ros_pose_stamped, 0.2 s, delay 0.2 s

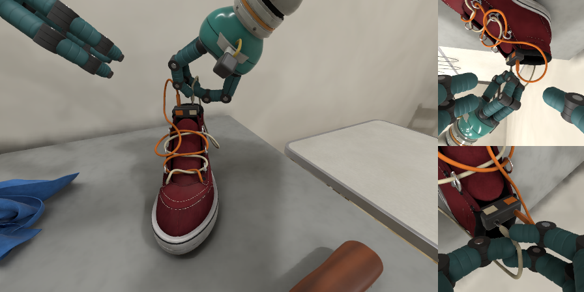R 541 -41 967, 48 51 -71, 5 79 61, 0, tips 0 -4 127, 12 7 130, -12 -1 127. L 492 66 1030, 23 -70 -67, 95 32 -1, 60, tips 0 39 138, 12 -38 138, -12 -38 139. Base. Head -12 30. Camera 197 -19 1058, 85 -18 -50, -21 -98 0
right_pose: {position: {x: 0.5408, y: -0.0409, z: 0.9669}, orientation: {x: 0.103, y: 0.920, z: 0.304, w: 0.226}}
right_gripper: {position: 0.0000}
right_thumb: {thumb_x: 0.0000, thumb_y: -0.0044, thumb_z: 0.1273}
right_index: {index_x: 0.0115, index_y: 0.0066, index_z: 0.1304}
right_middle: {middle_x: -0.0115, middle_y: -0.0007, middle_z: 0.1272}
left_pose: {position: {x: 0.4924, y: 0.0661, z: 1.0298}, orientation: {x: 0.532, y: 0.745, z: -0.237, w: 0.326}}
left_gripper: {position: 0.0598}
left_thumb: {thumb_x: 0.0000, thumb_y: 0.0387, thumb_z: 0.1376}
left_index: {index_x: 0.0115, index_y: -0.0382, index_z: 0.1384}
left_middle: {middle_x: -0.0115, middle_y: -0.0381, middle_z: 0.1385}
base: {forward: 0.0000, left: 0.0000, turn_left: 0.000}
head: {pan: -0.209, tilt: 0.526}

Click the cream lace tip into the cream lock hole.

right_pose: {position: {x: 0.5411, y: -0.0421, z: 0.9596}, orientation: {x: 0.104, y: 0.920, z: 0.304, w: 0.226}}
right_thumb: {thumb_x: 0.0000, thumb_y: 0.0090, thumb_z: 0.1176}
right_index: {index_x: 0.0115, index_y: -0.0084, index_z: 0.1214}
right_middle: {middle_x: -0.0115, middle_y: -0.0081, middle_z: 0.1223}
left_pose: {position: {x: 0.4925, y: 0.0660, z: 1.0299}, orientation: {x: 0.532, y: 0.745, z: -0.237, w: 0.326}}
left_gripper: {position: 0.0600}
left_thumb: {thumb_x: 0.0000, thumb_y: 0.0390, thumb_z: 0.1376}
left_index: {index_x: 0.0115, index_y: -0.0382, index_z: 0.1388}
left_middle: {middle_x: -0.0115, middle_y: -0.0380, middle_z: 0.1391}
